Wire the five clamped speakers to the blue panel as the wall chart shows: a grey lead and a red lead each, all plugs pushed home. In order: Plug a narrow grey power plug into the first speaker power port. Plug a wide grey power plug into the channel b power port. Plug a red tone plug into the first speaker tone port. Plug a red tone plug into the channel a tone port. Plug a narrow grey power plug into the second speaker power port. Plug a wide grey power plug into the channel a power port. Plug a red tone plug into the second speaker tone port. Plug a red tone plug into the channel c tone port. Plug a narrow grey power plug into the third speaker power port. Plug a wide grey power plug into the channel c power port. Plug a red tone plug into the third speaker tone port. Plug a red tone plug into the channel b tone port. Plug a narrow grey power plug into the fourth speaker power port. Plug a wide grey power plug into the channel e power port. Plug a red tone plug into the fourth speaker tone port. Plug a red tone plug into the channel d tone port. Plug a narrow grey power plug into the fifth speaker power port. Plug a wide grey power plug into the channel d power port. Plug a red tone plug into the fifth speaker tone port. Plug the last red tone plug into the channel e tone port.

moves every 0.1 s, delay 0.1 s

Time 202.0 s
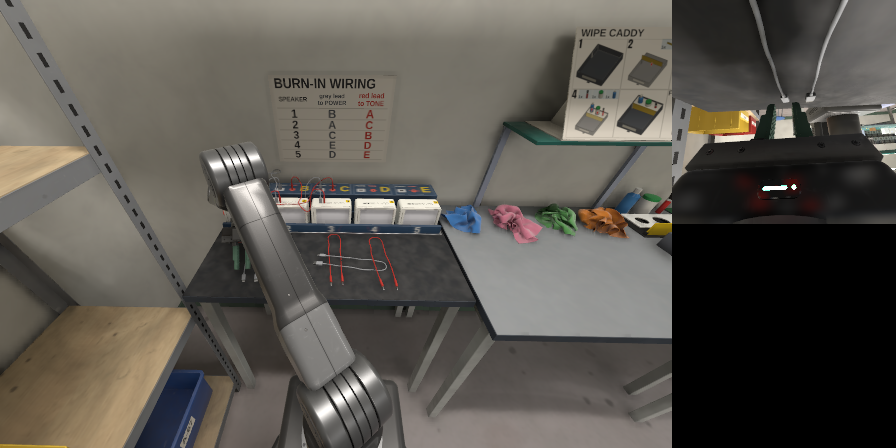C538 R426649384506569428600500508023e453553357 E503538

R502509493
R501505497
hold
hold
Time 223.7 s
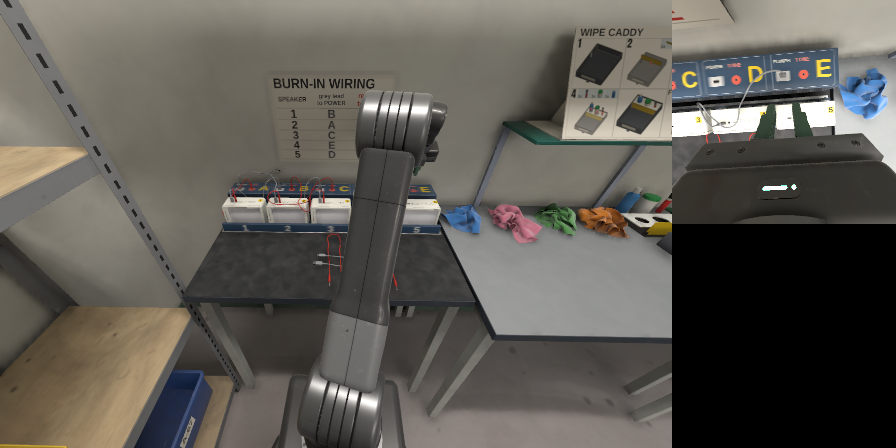C538 R563598449502592538600499498023e520529346 E503538

R489490474481499500500
R485497471481498500500
R483501468481497500500
R482504465481497500500
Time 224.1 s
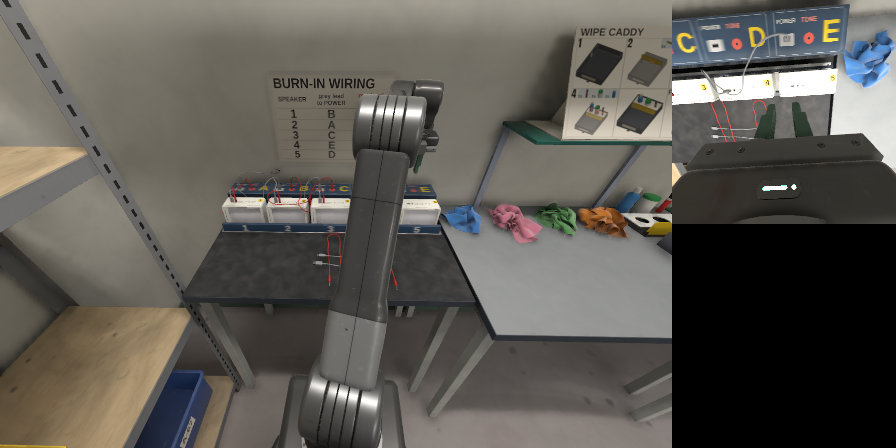C538 R559593438501599511600499500023e518531348 E503538

R481507463481498500500
R480510462481498500500
R479513460481497499500
R479517458481497499500
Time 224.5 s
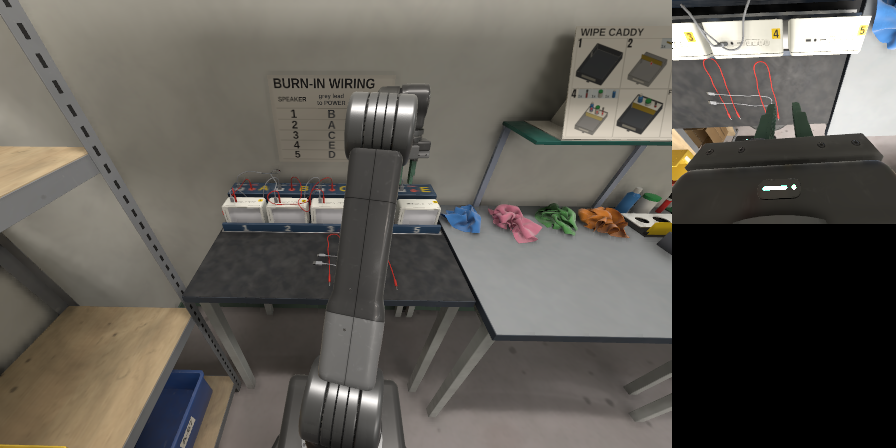C538 R551596423501599484600500504023e515529347 E503538

R478520458481497499500
R478524458481497499500
R478529459481497499500
R480533462482498498500
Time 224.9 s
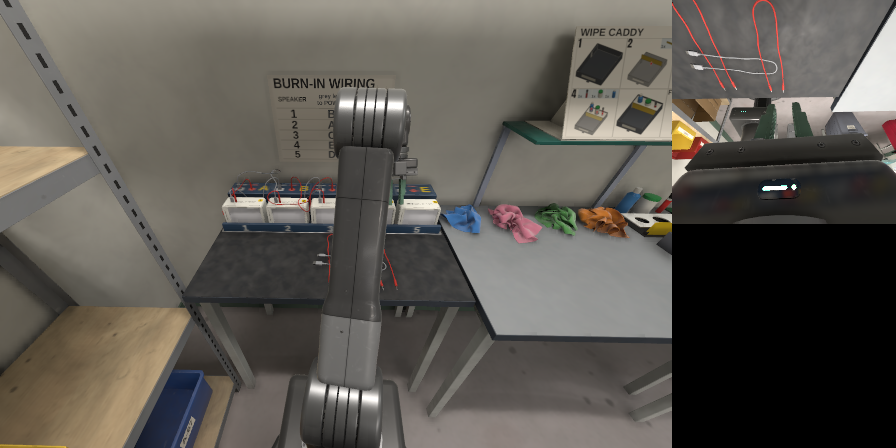C538 R542605405504590457600500508023e510528346 E503538

R482537467483498498500
R485542473484498499500
R489545478485498499500
R492545484487498498500
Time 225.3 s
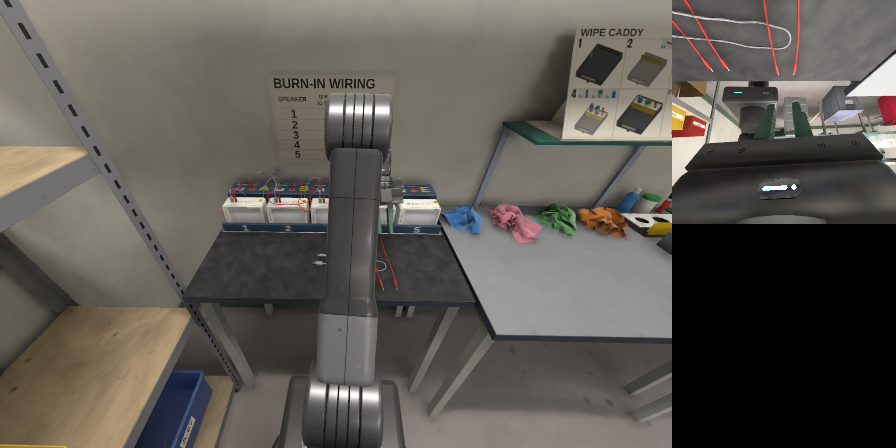C538 R534621391508576435599500512023e507531351 E503538

R495543489489498498500
R497537494492499499500
R498528497495500500500
R499515499497500500500
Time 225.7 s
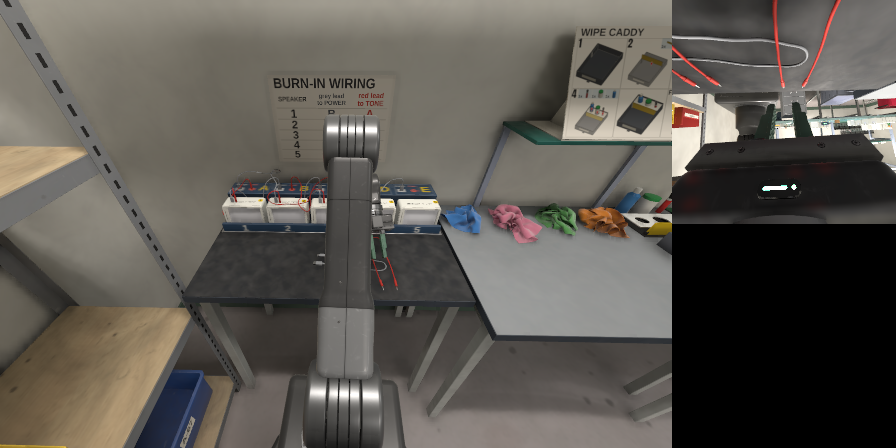C538 R532640386511563423599500514023e506542364 E503538

hold
hold
hold
hold
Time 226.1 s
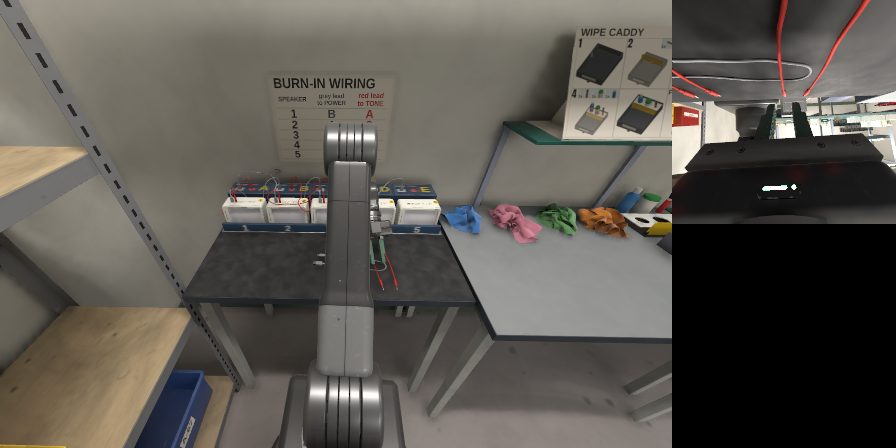C538 R532644386511561422599500514023e506545367 E503538

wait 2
R502505487501499500500
R504511476
R504514475500499500500
R503514480500499499500
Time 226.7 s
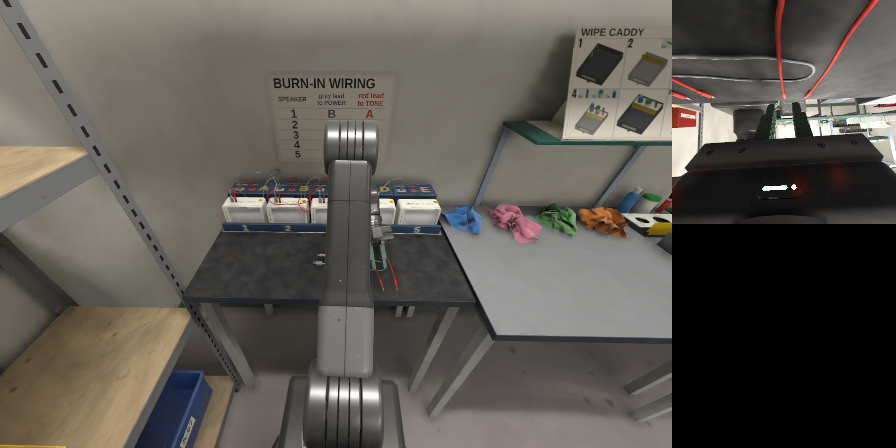C538 R533647381512562422599500515023e506544365 E503538

R502513487
R501510492501499500500
hold
R500501498
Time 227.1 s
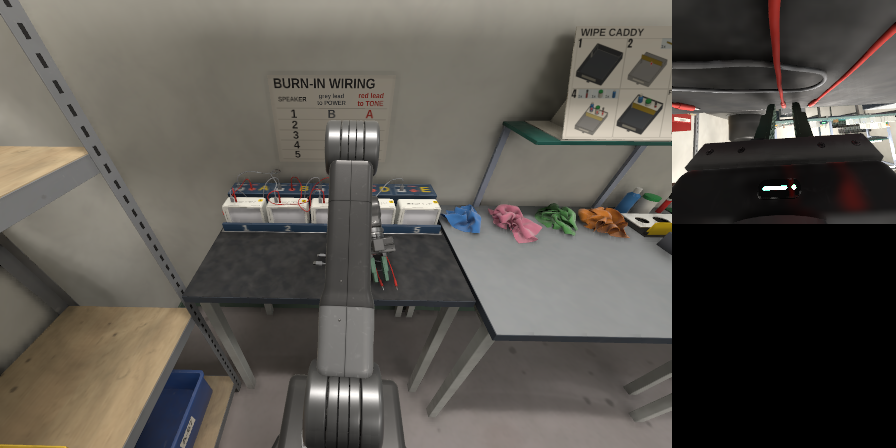C538 R534652374513562422599499516023e506544365 E503538

R500500499
R500500499500500500477
hold
hold
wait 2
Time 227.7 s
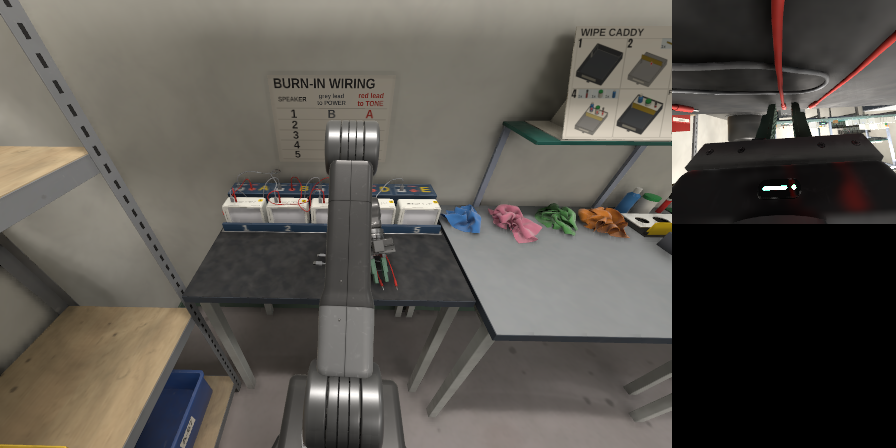C538 R533653374513562422599500517009e506544366 E503538

hold
hold
hold
hold
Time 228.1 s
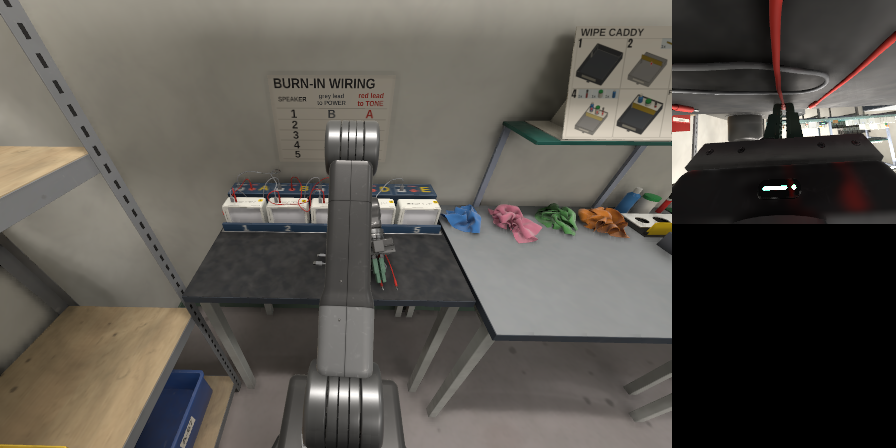C538 R534653374513562423599500517005e506544366 E503538

hold
R504485498502499500500
R509470498505497501500
R514459496508495502500
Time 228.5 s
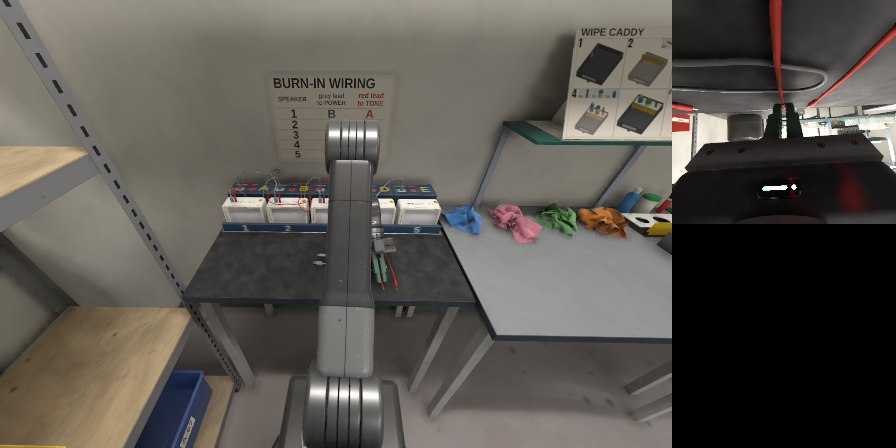C538 R534650374514563423598499517006e506542363 E503538

R519455496510493502500
R523454495513492503500
R526456495514491504500
R528459494514491505500
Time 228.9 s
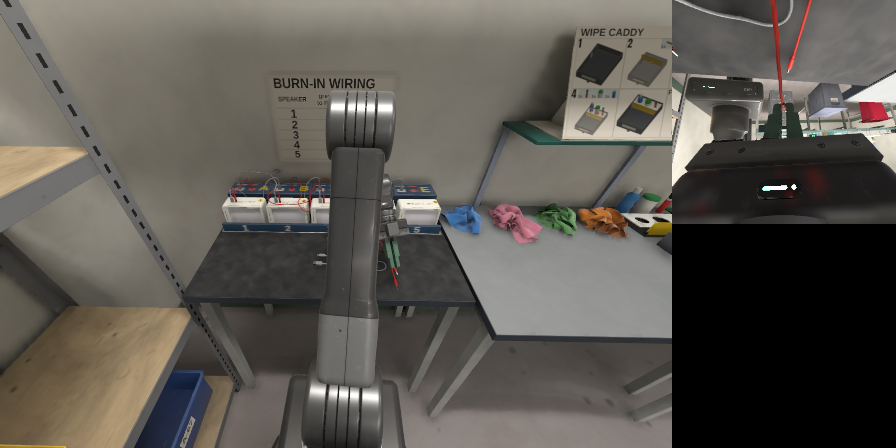C538 R542632373518575436596500527006e508527345 E503538

R528463495515490505500
R528466495515490506500
R528467495514490506500
R527469496514490507500
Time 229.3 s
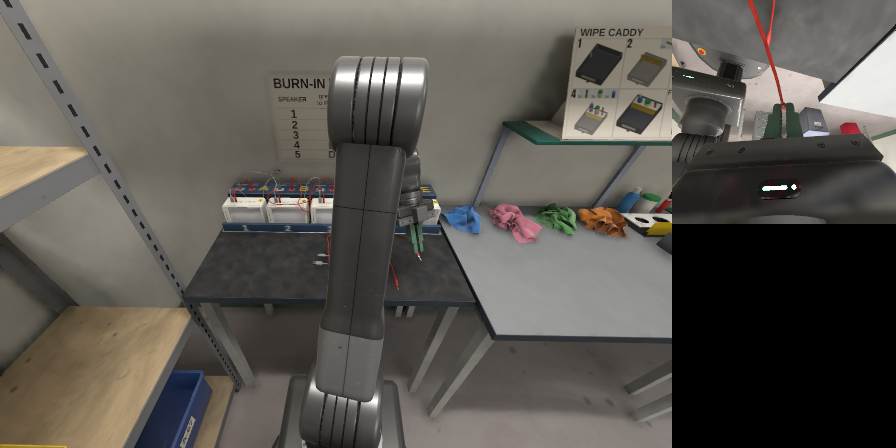C538 R555615371519588457591500541006e510517324 E503538

R525470497514490507500
R520473503514491508500
R512479510514491508500
R500488523513490509500
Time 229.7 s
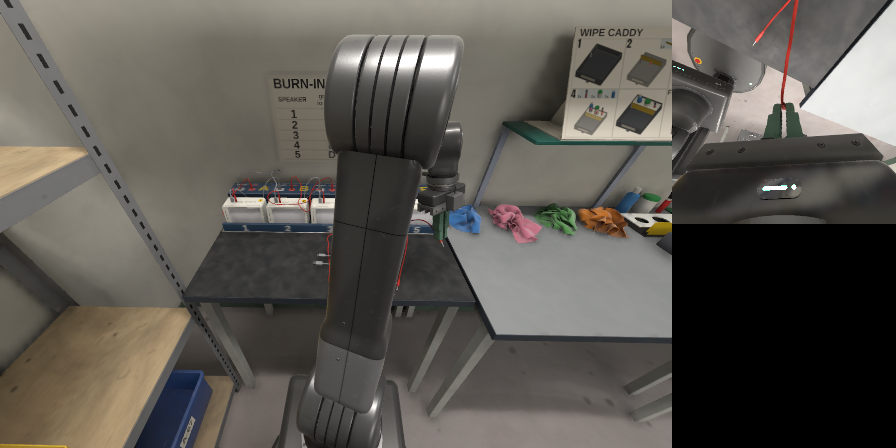C538 R565602371512597480584500554006e511512310 E503538

R488495534513490510500
R480500543512490510500
R475502546512490510500
R472503548512491511500
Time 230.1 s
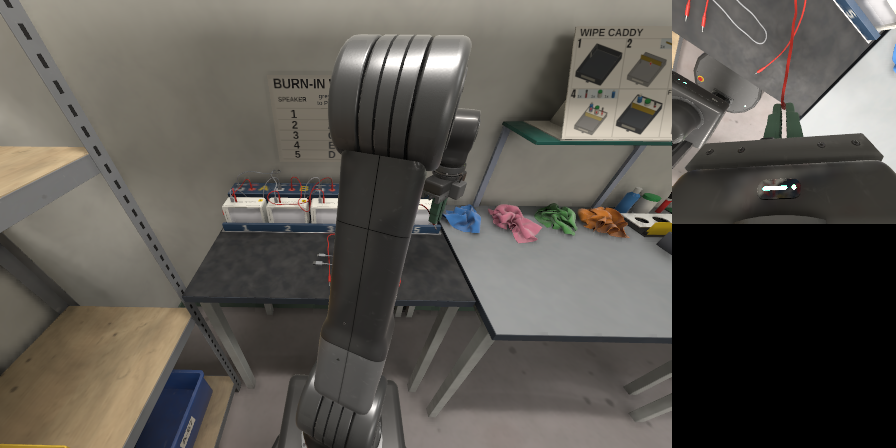C538 R562599384500600500575500566006e512513312 E503538

R472503549512491512500
R472505549511490513500
R471506549511490513500
R471506549510491514500
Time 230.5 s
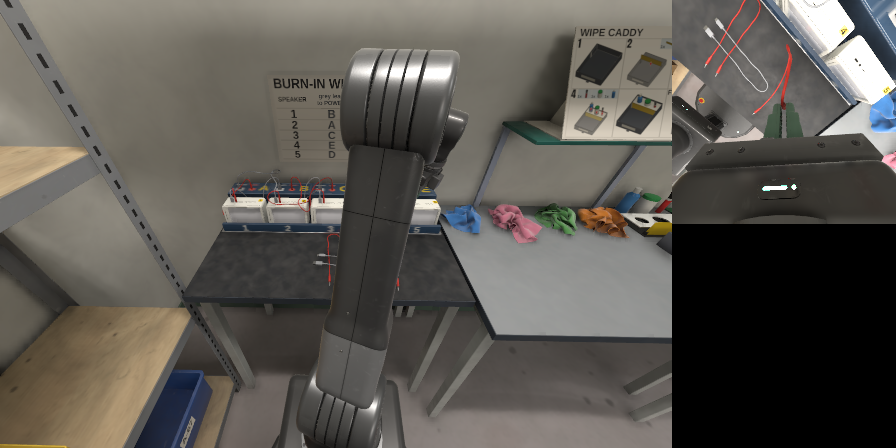C538 R550601406482597515564500576006e515516321 E503538

R471508549510491514500
R472512548509491513500
R473515546508491513500
R476520540507493512500
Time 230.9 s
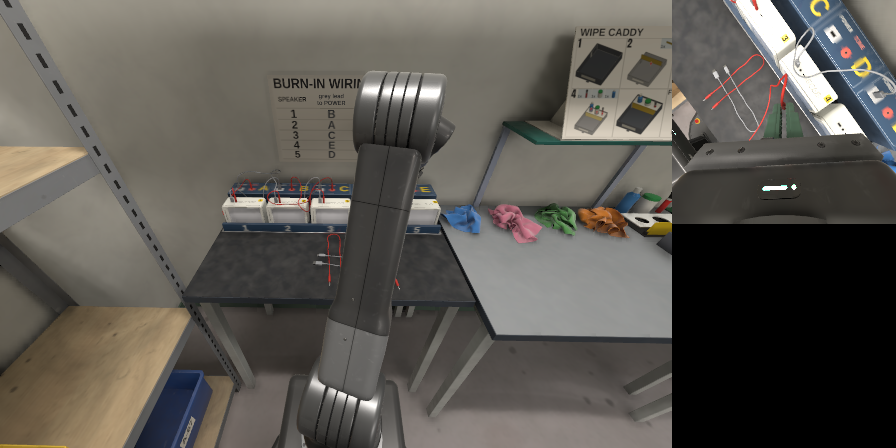C538 R538605428460589525553500585006e519523335 E503538

R480524532505495509500
R487524520503497506500
R492521511502498503500
R496512504
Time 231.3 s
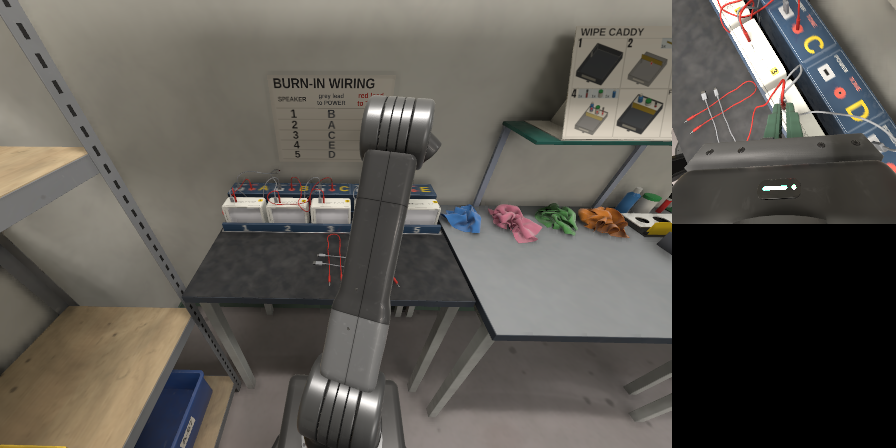C538 R530614442447580527545500589006e522532348 E503538

R498504500
hold
hold
hold
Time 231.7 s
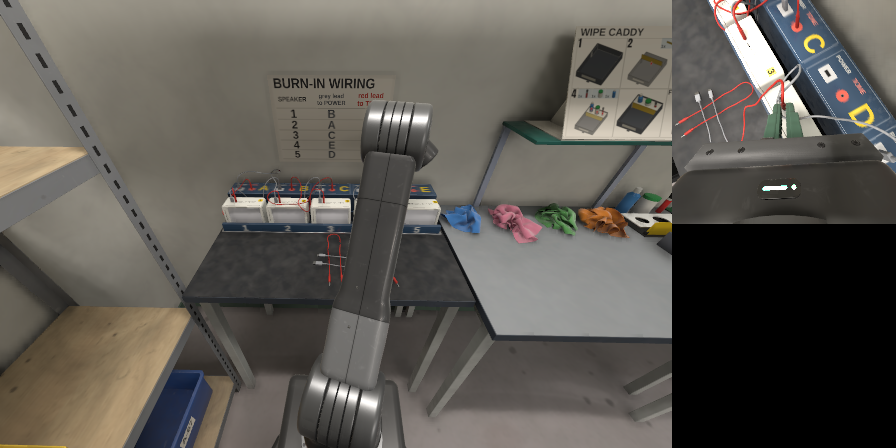C538 R529618443446579527544500590006e522533350 E503538

hold
hold
hold
hold
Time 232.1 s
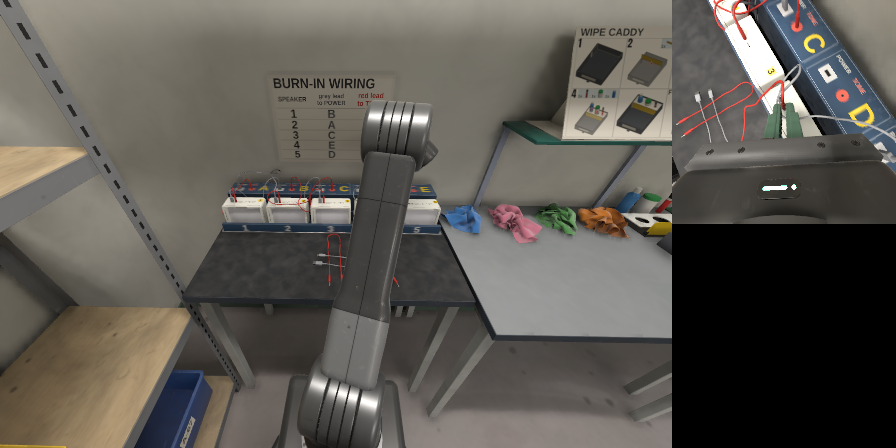C538 R529618443446580527544500590006e522533350 E503538

R499502499500500501500
R499504499
R500505499
R500505499
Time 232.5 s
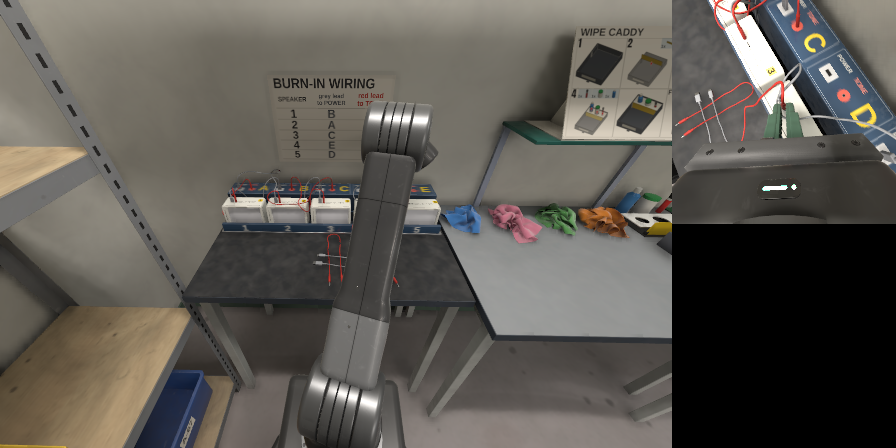C538 R529619443445579527544500590006e523534351 E503538

R500506499
R500506499
R500507499
R500508499
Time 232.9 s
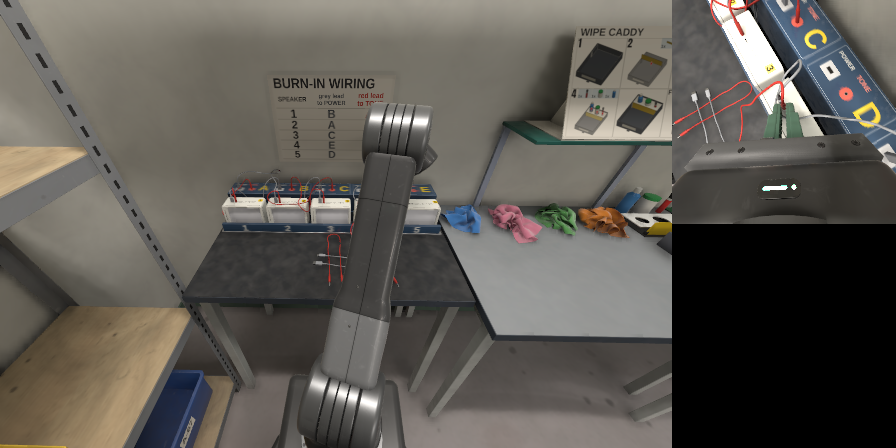C538 R529621443445579527544500590006e523534352 E503538

R500509499
R500510499
R499509499
hold
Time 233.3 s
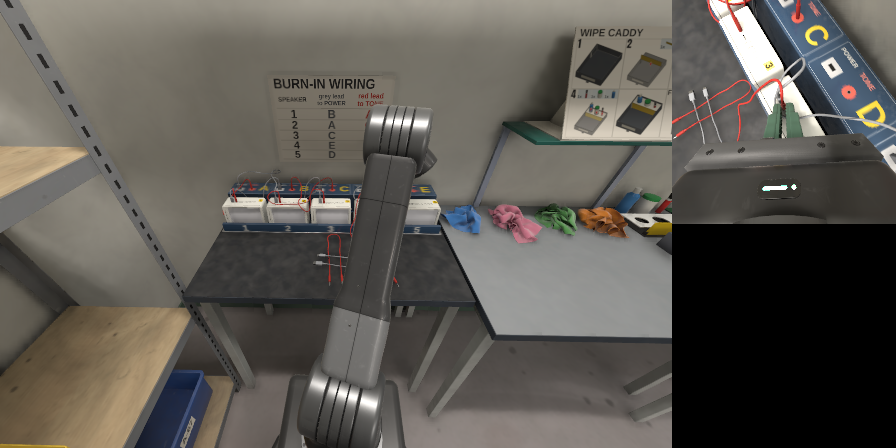C538 R530624444444578528544500590006e524535353 E503538

hold
hold
hold
R500503499
R500501499499500499515
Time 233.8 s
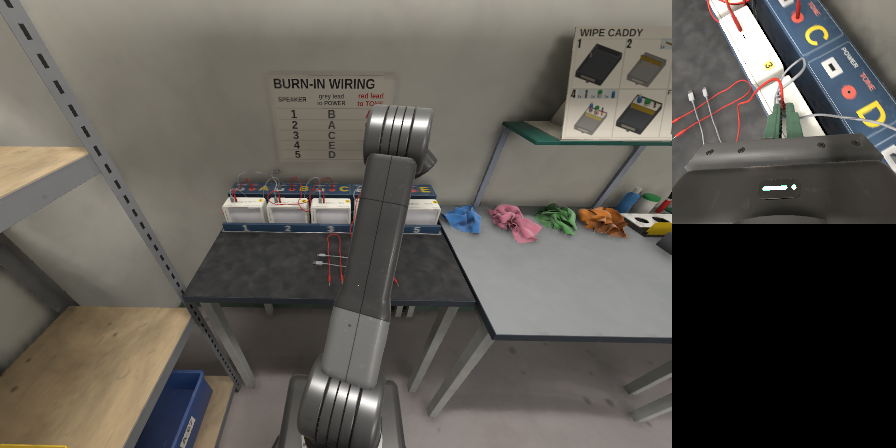C538 R530624444444578528544500590006e524535353 E503538

R500501499499500499513
hold
hold
hold
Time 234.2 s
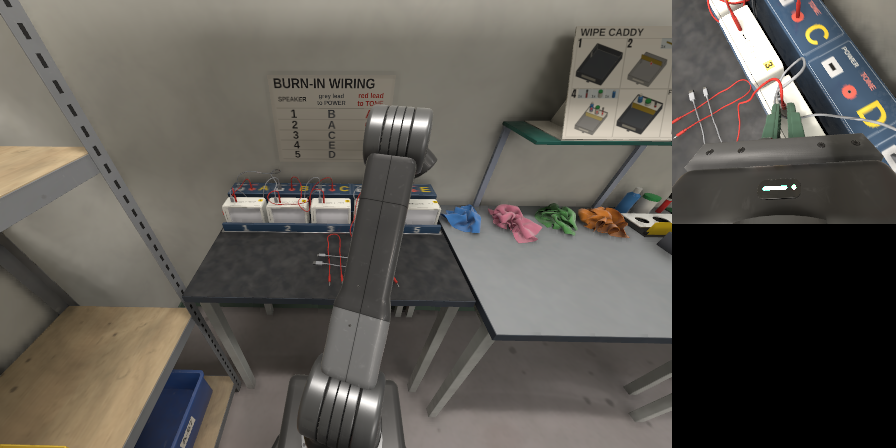C538 R530624444444579527544500590020e524535353 E503538

hold
R500497498
R506488493500501498500
R513478488499502496500
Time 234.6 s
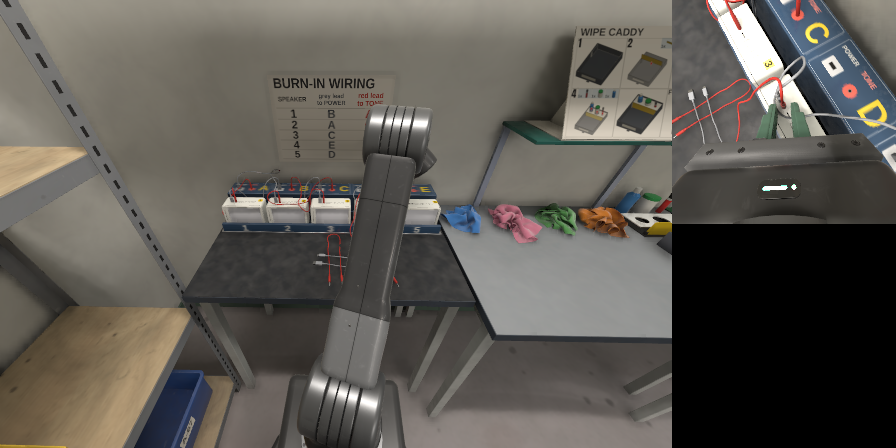C538 R530624443445579527544500590019e524535353 E503538

R516473481496504492500
R515474476493507488500
R511478475492508486500
R507483476491508486500
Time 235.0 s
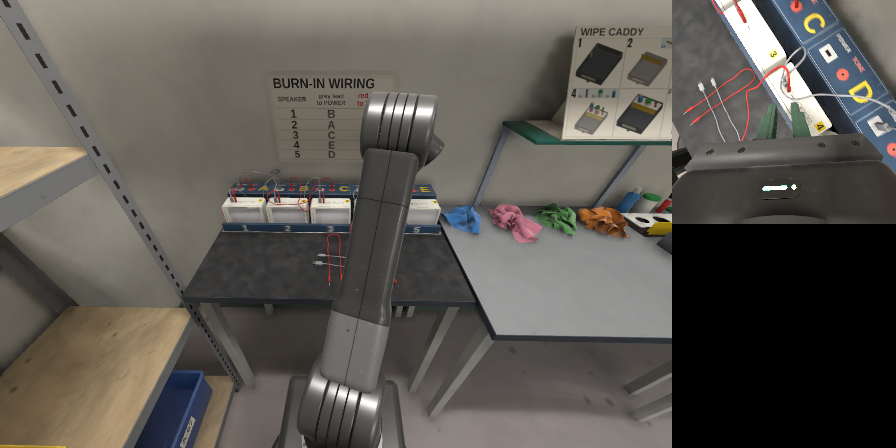C538 R536614436456586525550500587019e521528344 E503538

R505488477491508486500
R504492477490508486500
R502494477489508486500
R501496478489508487500
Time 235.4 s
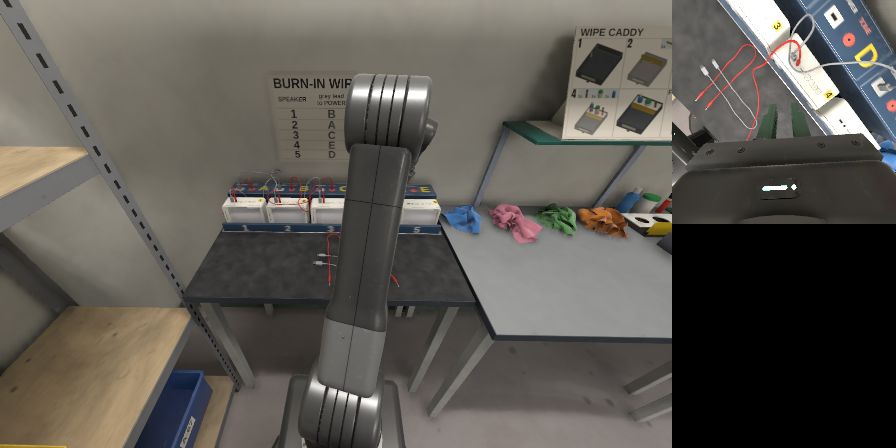C538 R539608426478596517560500580019e515522336 E503538

R501497478489508487500
R501498477489509487500
R501500477488509488500
R501501477488508489500
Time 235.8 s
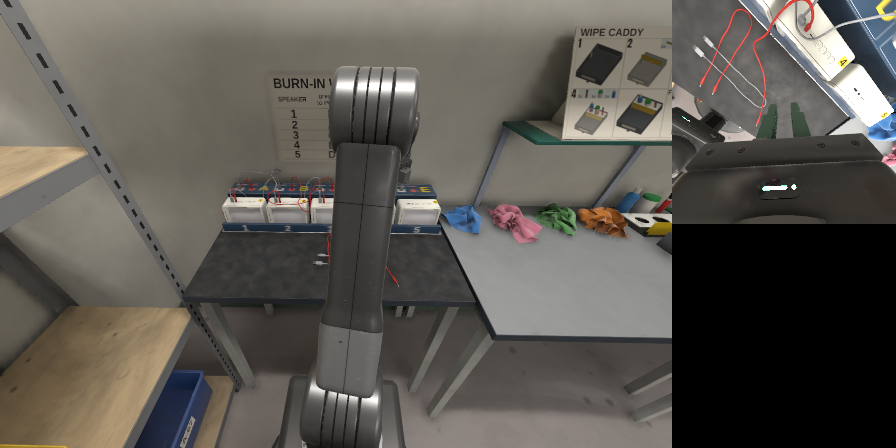C538 R540607416498600502570500571019e510520332 E503538

R501503478488508489500
R500505477487508489500
R500507477486508489500
R501509477486508490500
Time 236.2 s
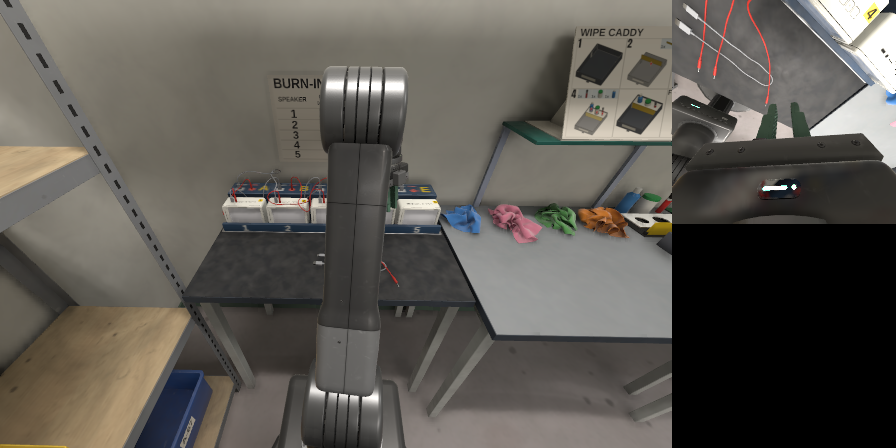C538 R540608407514597482579500562019e507520334 E503538

R501512478486508491500
R501515478486508491500
R500520479486508492500
R500523481486509492500
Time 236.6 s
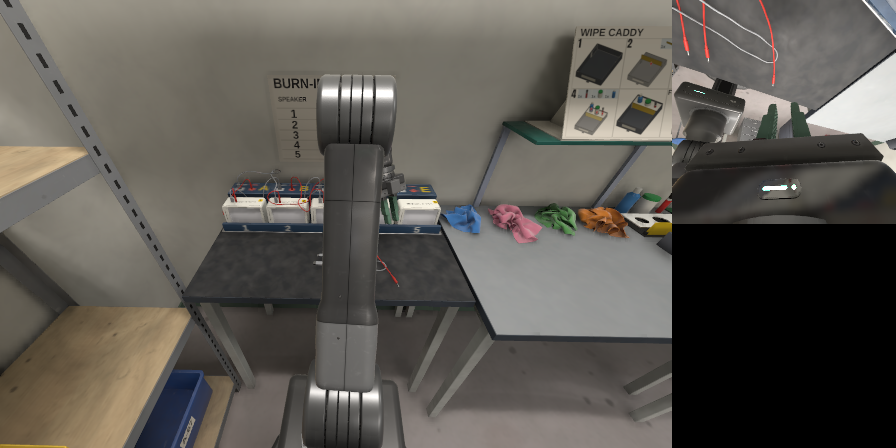C538 R541614397524588460586500551019e505524340 E503538

R500529482485509492500
R501535484485508493500
R500540488486507494500
R500542491488506495500
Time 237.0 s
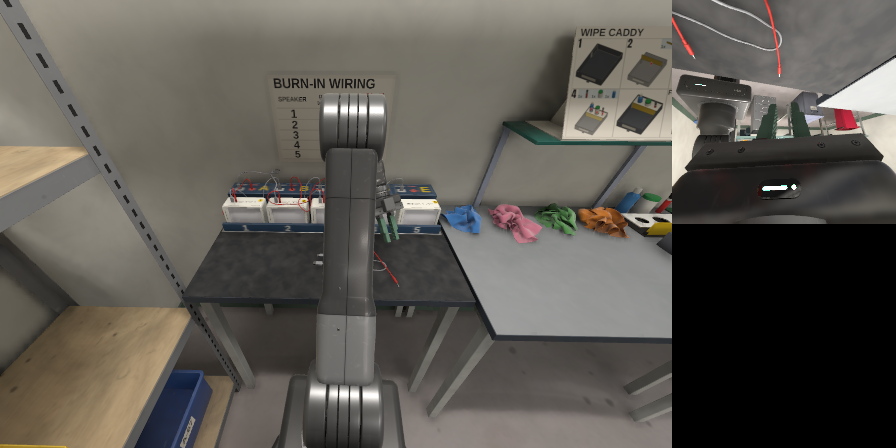C538 R541627390527574438592500540019e505532352 E503538

R499537494491505497500
R500529497494504498500
R500516498497502499500
hold
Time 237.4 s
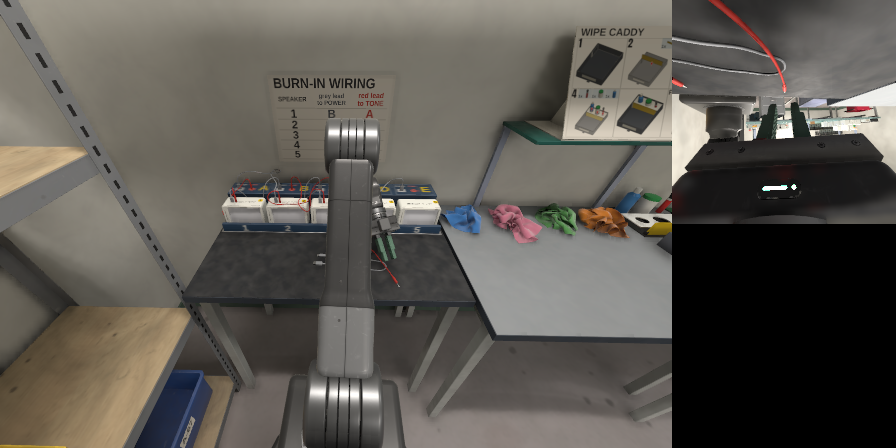C538 R541643387525562426595500532019e506544365 E503538

R499499499500500500500
hold
hold
hold
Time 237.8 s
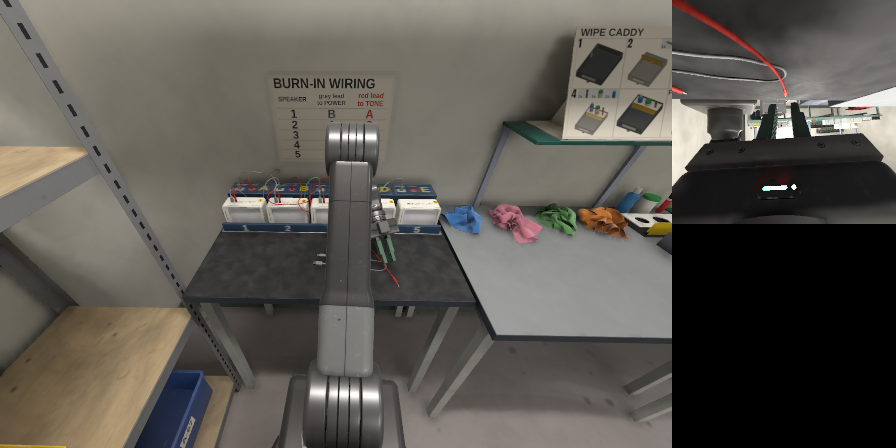C538 R541644387525561425595500532019e506545367 E503538

hold
R505505489
R509511480
R509514478501501500500
R507514482
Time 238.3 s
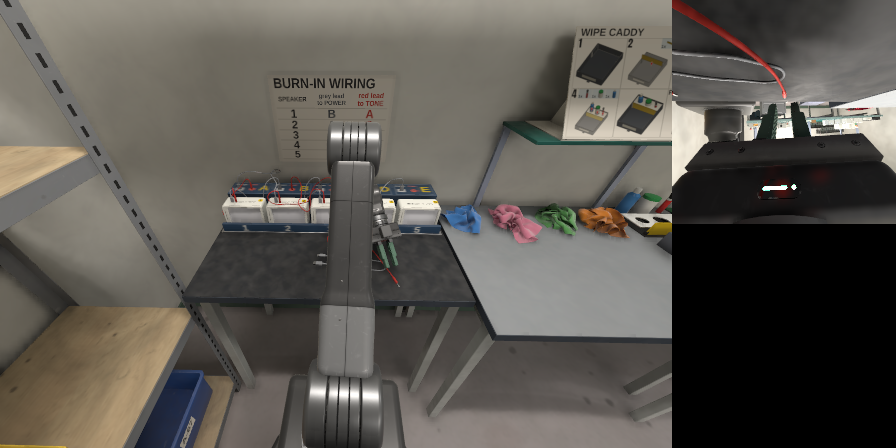C538 R543647383525561425595500532019e508545366 E503538

R504512488
R502510494
R501505497
hold
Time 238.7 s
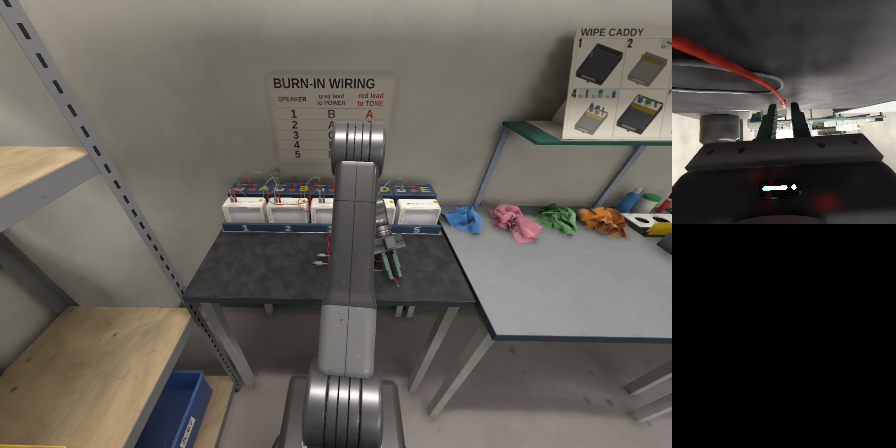C538 R545652377525562425595500531019e509545366 E503538

hold
R500500499500500500481
hold
hold
hold
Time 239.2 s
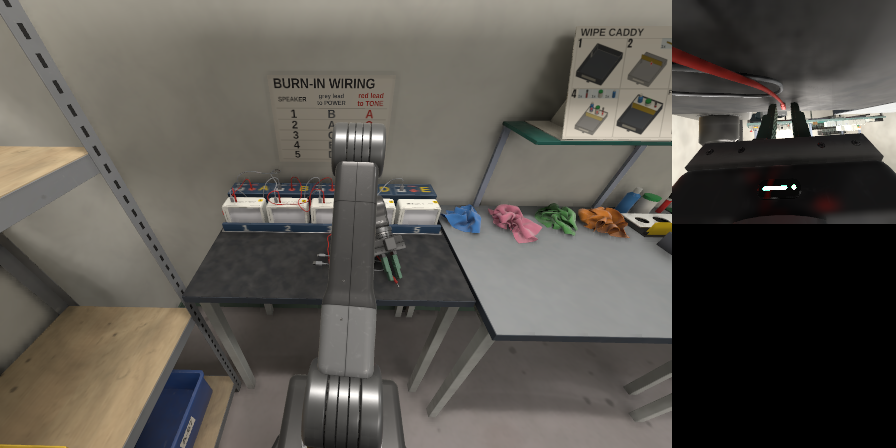C538 R545653377524562425595500531014e510546366 E503538

hold
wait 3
R499486502502501500500
R499471506505501501500
R499461511508502503500
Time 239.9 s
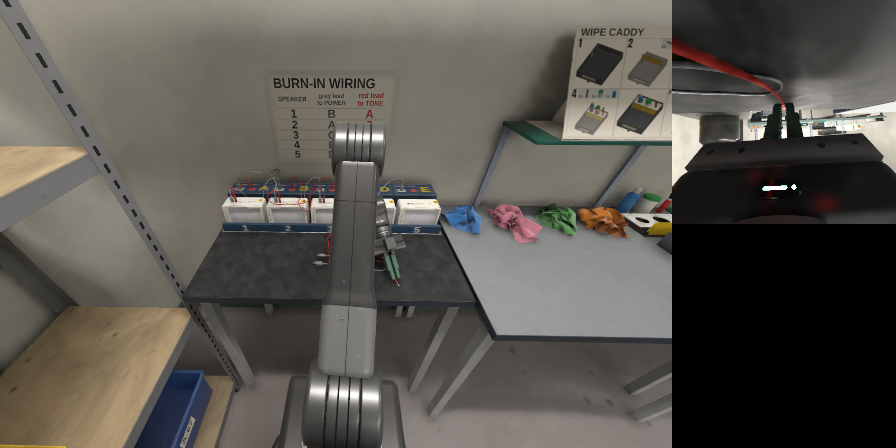C538 R545651378524562426595500531006e509544365 E503538

R498458517511503504500
R498458523514503504500
R497461527516503504500
R497465529516504504500
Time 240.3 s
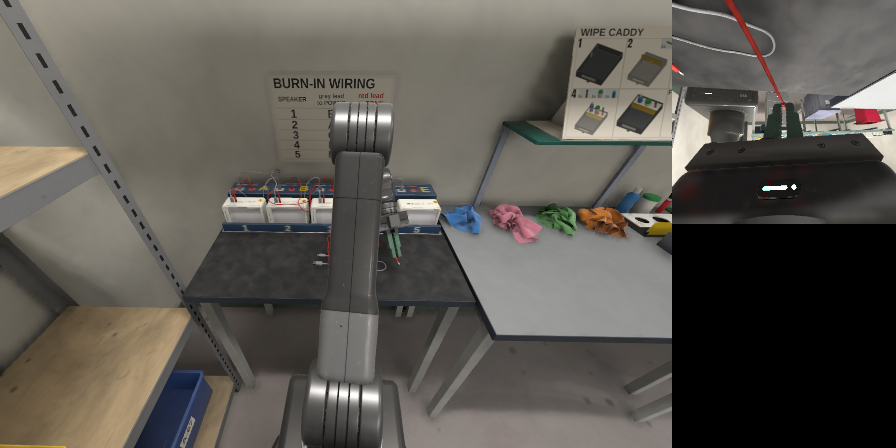C538 R544633385518575436596500527006e509533353 E503538

R496469530517504505500
R496473531517504505500
R497476531517504504500
R497479532517504503500
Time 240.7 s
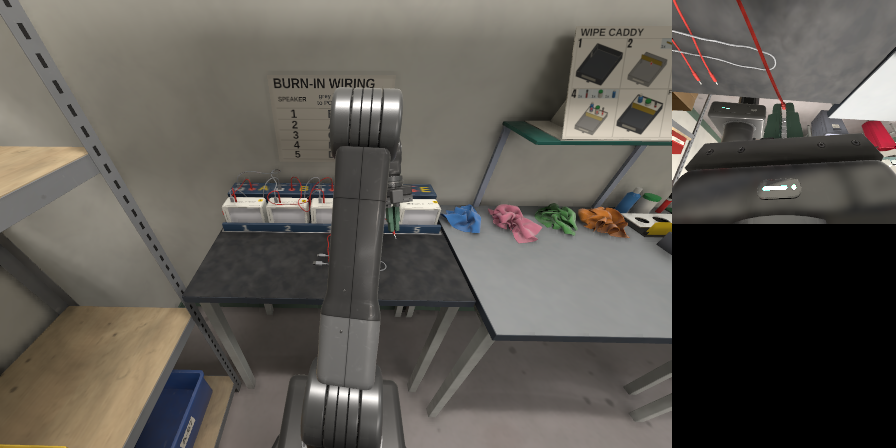C538 R543619399509590457598500521006e510527346 E503538

R496480532518503503500
R496482533518503503500
R496484534518504503500
R496487535518504503500
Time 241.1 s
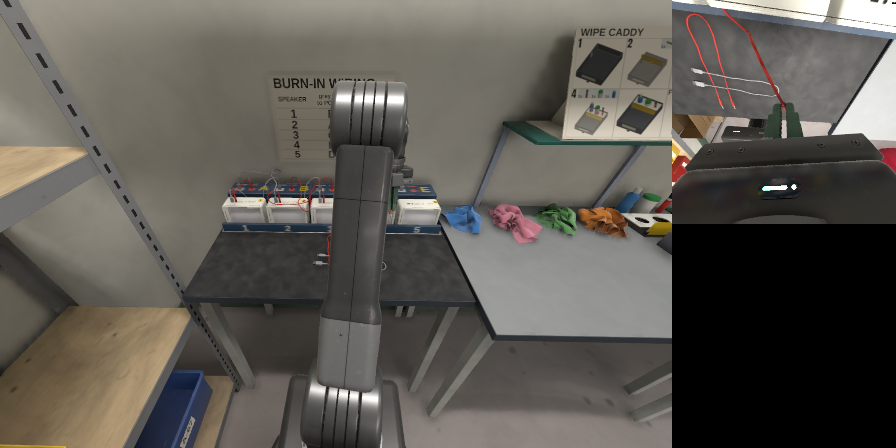C538 R541611414503598481599500516006e510525342 E503538

R496488535518504502500
R496490536517504502500
R495492536518503502500
R496494537518503502500
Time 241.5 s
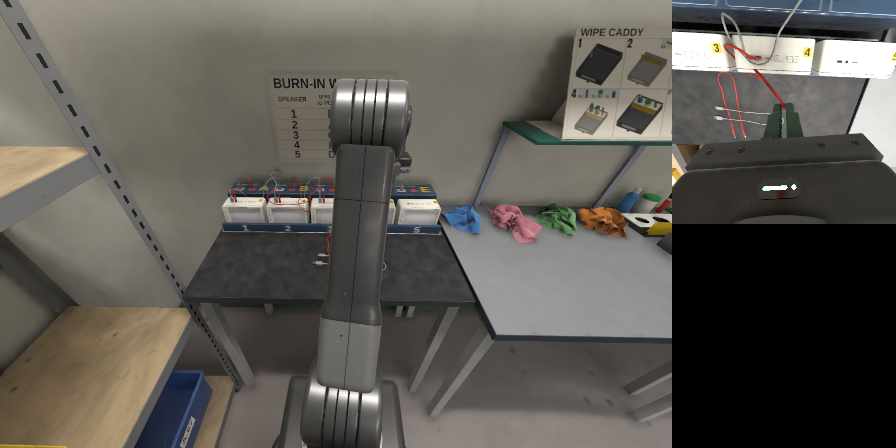C538 R540606430500600507600500510006e510525341 E503538

R496495537518504501500
R496499538518504501500
R495502538518504501500
R495507539518503500500
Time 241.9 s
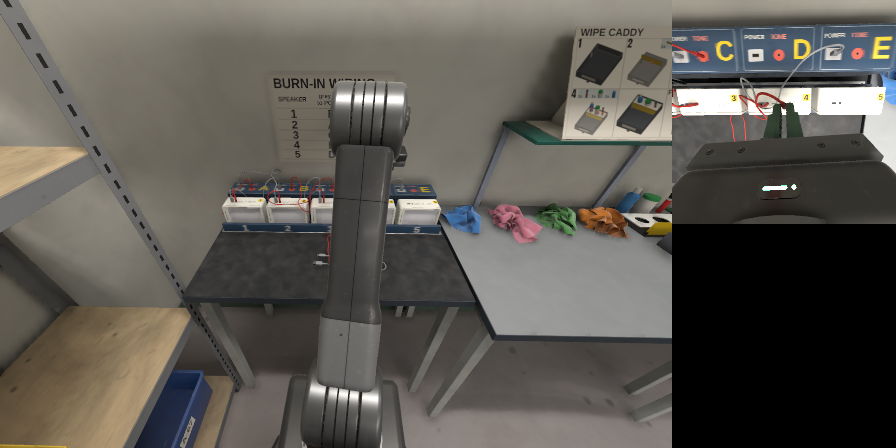C538 R538604447499594533600500504006e510525342 E503538

R495513538518503500500
R496521532516503500500
R497526525512503500500
R498527515507502500500
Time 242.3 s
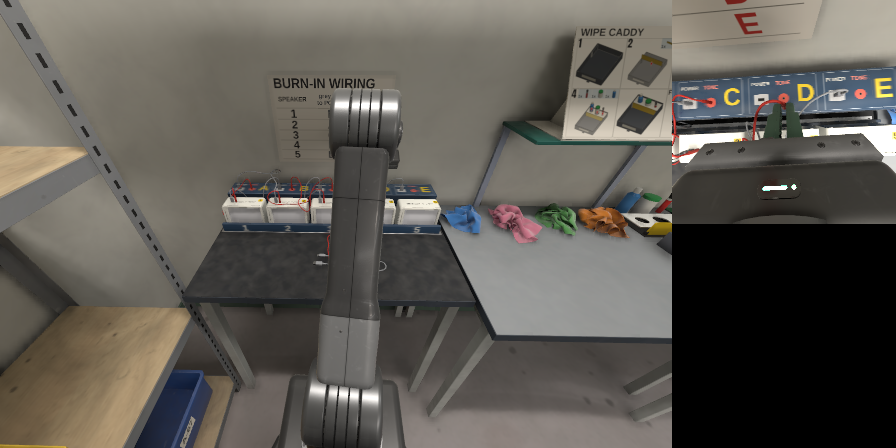C538 R537609463501583556600500499006e509529347 E503538

R499523506504500500500
R499512501
R500504499
hold
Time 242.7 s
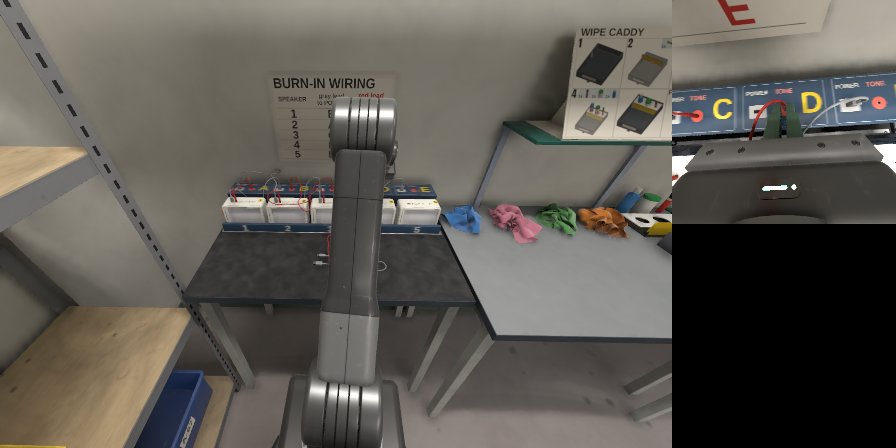C538 R536619468501579562600500498006e509532352 E503538

hold
hold
hold
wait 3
R499501500
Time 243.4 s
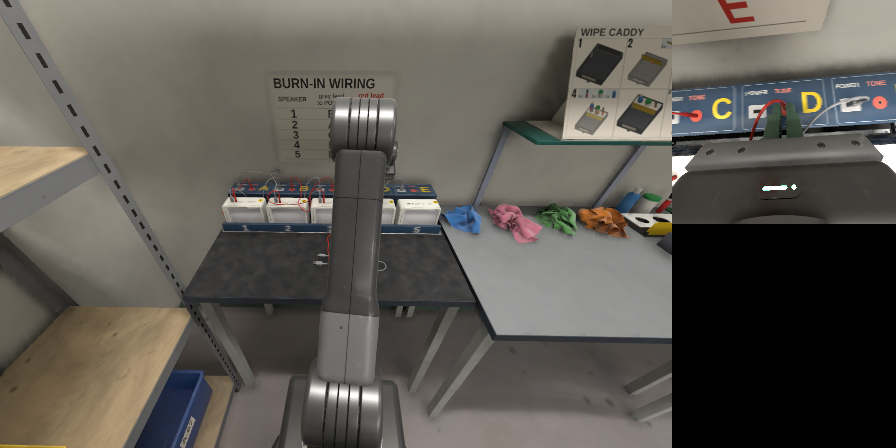C538 R536619468501579562600500498006e509532352 E503538

R499504500
R500505500
R500505499
R500505499
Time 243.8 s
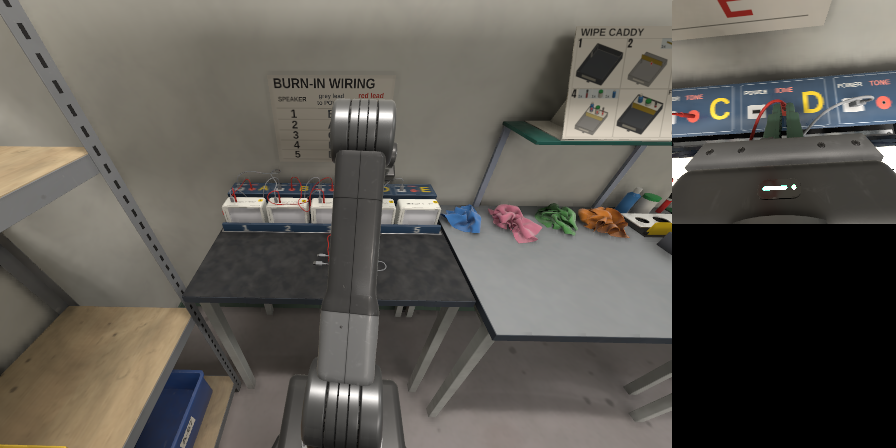C538 R536621468501579562600500498006e509533353 E503538

R500506499
R500507499
R499509499
R499509499
